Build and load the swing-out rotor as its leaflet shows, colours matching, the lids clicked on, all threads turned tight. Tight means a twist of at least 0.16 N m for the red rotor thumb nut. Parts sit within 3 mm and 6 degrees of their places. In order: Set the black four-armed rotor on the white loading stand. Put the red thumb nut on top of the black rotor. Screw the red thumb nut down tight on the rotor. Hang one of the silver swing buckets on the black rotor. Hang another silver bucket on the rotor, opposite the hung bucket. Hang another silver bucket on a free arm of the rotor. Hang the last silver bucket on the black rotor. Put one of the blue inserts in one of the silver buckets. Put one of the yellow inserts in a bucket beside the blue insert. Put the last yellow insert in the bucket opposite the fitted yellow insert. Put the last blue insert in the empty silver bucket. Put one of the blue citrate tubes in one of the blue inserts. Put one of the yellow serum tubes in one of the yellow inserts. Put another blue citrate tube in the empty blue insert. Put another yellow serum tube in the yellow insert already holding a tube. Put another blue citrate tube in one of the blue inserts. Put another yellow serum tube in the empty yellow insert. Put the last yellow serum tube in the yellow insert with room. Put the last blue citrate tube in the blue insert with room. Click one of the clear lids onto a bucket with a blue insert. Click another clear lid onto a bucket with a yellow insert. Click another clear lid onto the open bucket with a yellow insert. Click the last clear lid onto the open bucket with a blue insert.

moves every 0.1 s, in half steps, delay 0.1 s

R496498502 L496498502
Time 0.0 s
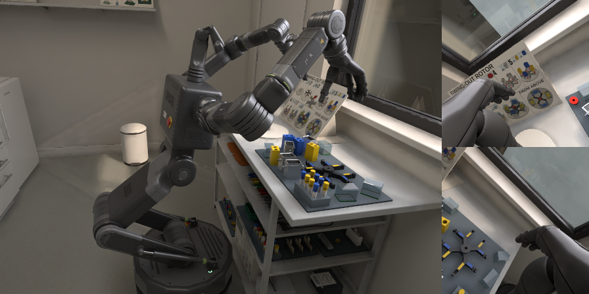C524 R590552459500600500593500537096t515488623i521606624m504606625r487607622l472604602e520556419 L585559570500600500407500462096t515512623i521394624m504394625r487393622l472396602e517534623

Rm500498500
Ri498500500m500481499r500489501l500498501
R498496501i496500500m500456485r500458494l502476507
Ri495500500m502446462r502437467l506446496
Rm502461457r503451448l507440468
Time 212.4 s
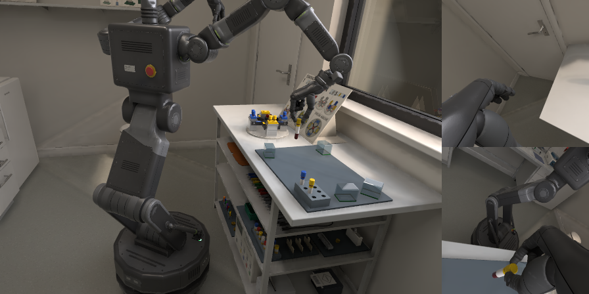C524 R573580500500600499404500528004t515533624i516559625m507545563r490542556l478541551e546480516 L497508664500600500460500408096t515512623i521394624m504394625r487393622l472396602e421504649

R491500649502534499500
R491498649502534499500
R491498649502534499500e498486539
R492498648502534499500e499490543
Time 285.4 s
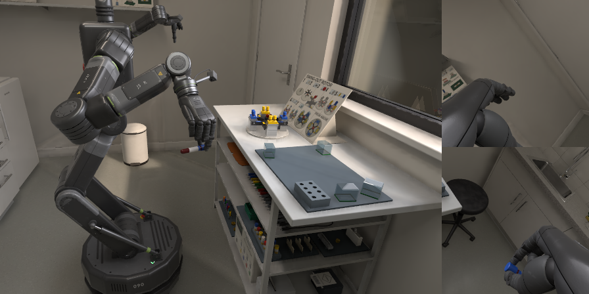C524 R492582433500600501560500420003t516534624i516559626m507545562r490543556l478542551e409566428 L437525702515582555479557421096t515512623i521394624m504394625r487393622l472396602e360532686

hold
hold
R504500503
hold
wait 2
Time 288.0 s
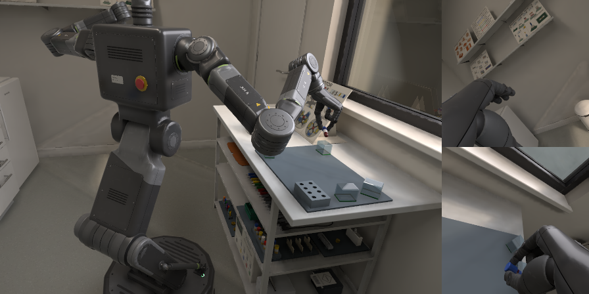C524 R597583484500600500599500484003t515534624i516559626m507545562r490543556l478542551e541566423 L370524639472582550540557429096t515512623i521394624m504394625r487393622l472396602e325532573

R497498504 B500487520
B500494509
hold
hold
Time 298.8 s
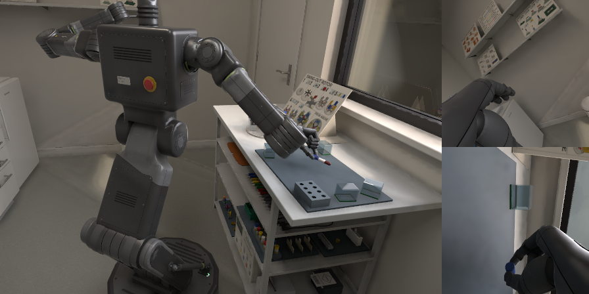C524 R598622506547567442578500563004t515533624i516559625m507545563r490542556l478542551e551578441 L368525635470582549543557430096t515512623i521394624m504394625r487393622l472396602e326532567

hold
hold
Re519480502
R501500502e541454506
Re557434511
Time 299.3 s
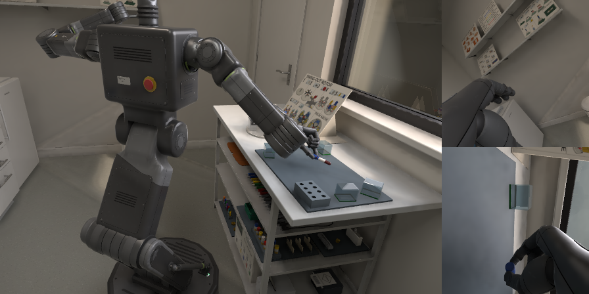C524 R598622506547567442578500563004t515533624i516559625m507545563r490542556l478542551e554574441 L367525635470582549543557430096t515512623i521394624m504394625r487393622l472396602e326532567

Re556432517
Re551434521
Re546436524
Re540442525
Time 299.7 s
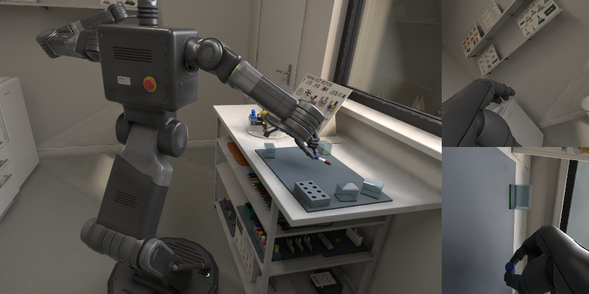C524 R598622506547567442578500563004t515533624i516559625m507545563r490542556l478542551e565561445 L368525635470582549543557430096t515512623i521394624m504394625r487393622l472396602e326532567

Re532450524
Re526458525
Re521464523
Re517468520
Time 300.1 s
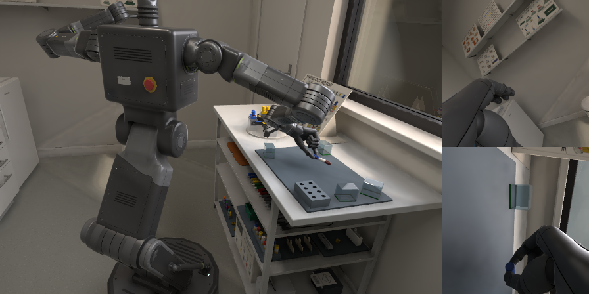C524 R598622506547567442578500563004t515533624i516559625m507545563r490542556l478542551e570552450 L368525635470582549543557430096t515512623i521394624m504394625r487393622l472396602e326532568

Re514472515
Re513476516
Re511478512
Re510480515
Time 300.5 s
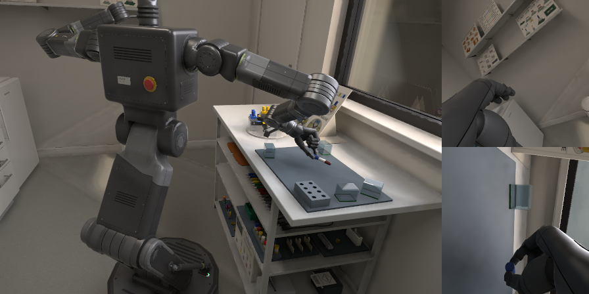C524 R598622506547567442578500563004t515533624i516559625m507545563r490542556l478542551e573547453 L368525635470582549543557430096t515512623i521394624m504394625r487393622l472396602e326532568

Re508482512
Re508482512
hold
Re506486512
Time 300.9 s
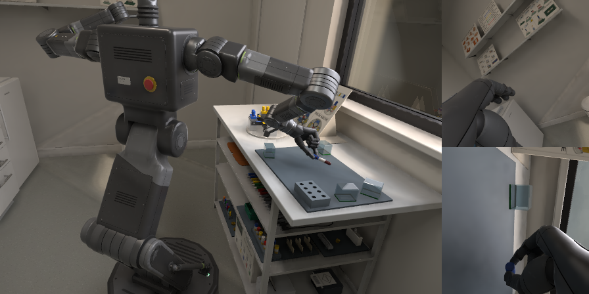C524 R598622506547567442578500563004t515533624i516559625m507545563r490542556l478542551e574544456 L368525635470582549543557430096t515512623i521394624m504394625r487393622l472396602e326532567

hold
hold
hold
R499486503501500502500
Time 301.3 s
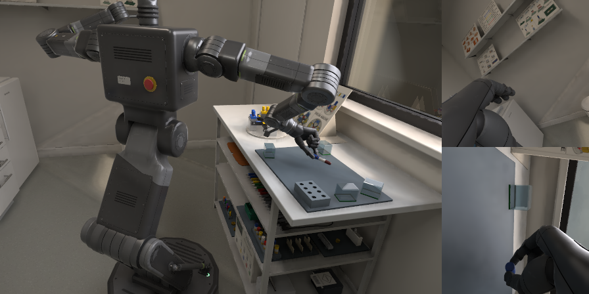C524 R598622506547567442578500563004t515533624i516559625m507545563r490542556l478542551e575542457 L368525635470582549543557430096t515512623i521394624m504394625r487393622l472396602e326532567

R500470509504500503500
R498440526510502506500
R497416547515506512500
R494394577526508520500
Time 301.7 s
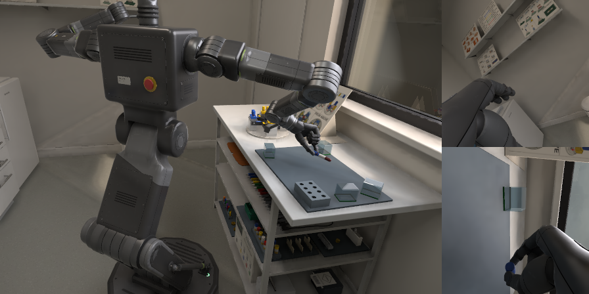C524 R598614509544571445578500562004t515533624i516559625m507545563r490542556l478542551e575538455 L368525635470582549543557430096t515512623i521394624m504394625r487393622l472396602e326532567

R494388598534510527500
R491390615542512530500
R490400622546512533500e511496535
R489424624548512532500
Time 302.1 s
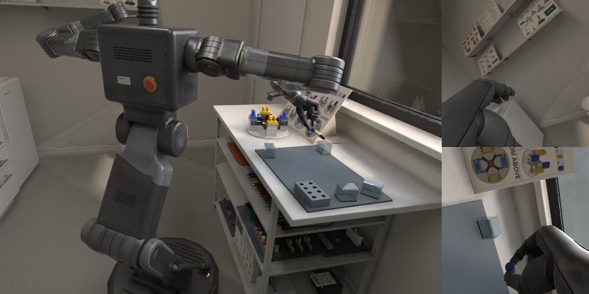C524 R595593530526589462583500556004t515533624i516559625m507545563r490542556l478542551e576535458 L368525635470582549543557430096t515512623i521394624m504394625r487393622l472396602e326532567

R490450622549512531500
R489478620549514531500
R490490622550514528500
R489498620549512526500
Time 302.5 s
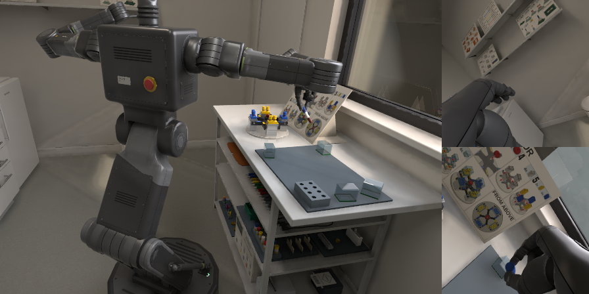C524 R592585559501600497588501548004t515533624i516559625m507545563r490542556l478542551e578539469 L368525635470582549543557430096t515512623i521394624m504394625r487393622l472396602e326532567

R488502621551512526500
R487502619553512525500
R488504616552514523500e495532547
R488504612551512521500
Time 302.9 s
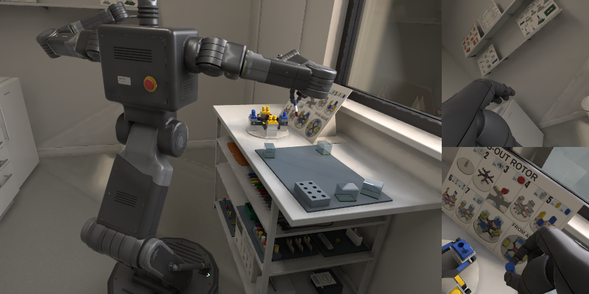C524 R589585584484593532592501540004t515533624i516559625m507545563r490542556l478542551e577546479 L368525635470582549543557430096t515512623i521394624m504394625r487393622l472396602e326532567

R488504605548512518500
R489504584539510516500
R492504563531508511500
R498504535518504504500
